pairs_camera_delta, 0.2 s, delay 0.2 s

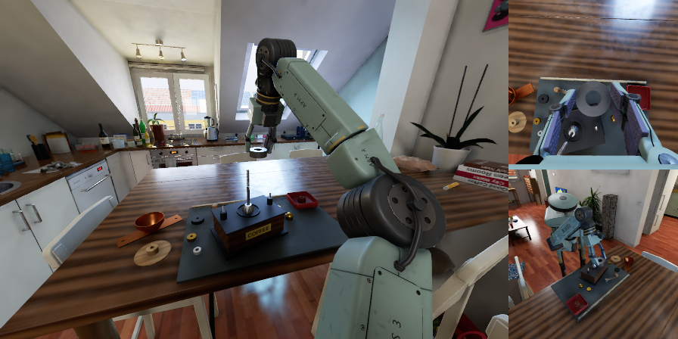R 13 -75 547, -14 69 71, 96 -9 28, 56. Base. Head 13 19. Camera 352, 0 -95 -33

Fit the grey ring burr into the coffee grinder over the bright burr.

position x=-20 y=+8 z=-89 rotation rx=+0.4 ry=-4.2 rz=-1.4 grip=-8 | base forward=+0 left=+0 turn_left=+0.0
